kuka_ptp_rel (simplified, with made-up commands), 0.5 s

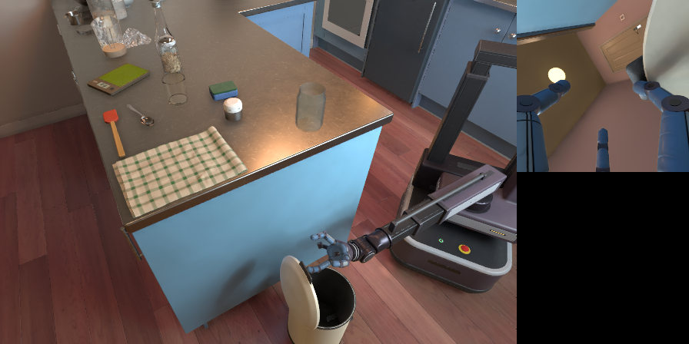R joints 33 111 113 0 32 -120, 781 -476 653, 71 -46 53, 69 58 -42, 102, tips 0 -60 147, 49 28 147, -52 30 147. Torso joints 42. Camera 1318 -378 1552, -61 -35 -71, -47 88 -3

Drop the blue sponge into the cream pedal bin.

PTP_REL {A1 0.28, A2 15.4, A3 15.3, A4 -0.43, A5 0.07, A6 0.51}
GRIP(104.2)
SET_index({index_x 2.4, index_y 1.6, index_z 0.4})
SET_torso({t1 1.0})
